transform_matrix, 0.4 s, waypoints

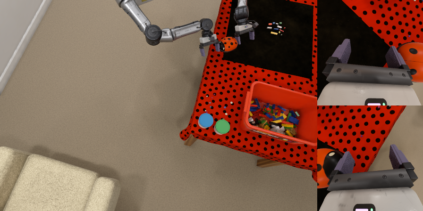R 621 132 863, 77 -6 -64, -9 -100 -1, 92. L 641 386 863, 76 -6 -64, -7 -100 0, 92. Base. Camera 1178 -564 2187, -27 17 -95, 44 90 4
right matrix: 0.636 -0.089 0.767 0.621 -0.063 -0.996 -0.064 0.132 0.769 -0.008 -0.639 0.863; gripper: 0.092
left matrix: 0.643 -0.074 0.762 0.641 -0.047 -0.997 -0.058 0.386 0.764 0.002 -0.645 0.863; gripper: 0.092
base: 0.000 0.000 0.000

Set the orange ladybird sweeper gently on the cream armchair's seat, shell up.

right matrix: 0.639 -0.089 0.764 0.589 -0.067 -0.996 -0.060 0.045 0.766 -0.013 -0.643 0.894; gripper: 0.094
left matrix: 0.638 -0.092 0.765 0.611 -0.052 -0.996 -0.076 0.284 0.769 0.009 -0.640 0.894; gripper: 0.094
